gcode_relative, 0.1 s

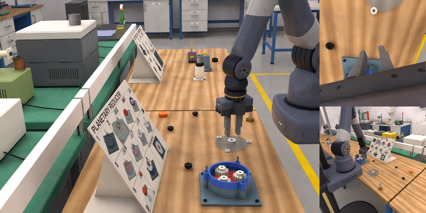R 336 105 119, 1 -4 -100, -94 -34 0, 28. Base. Camera 526 1256 655, 4 -93 -36, -100 -3 -3

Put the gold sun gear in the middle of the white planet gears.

G91 G1 X-8.1 Y-21.5 Z0.3 A0.3 B0.2 C0.0 S27.7
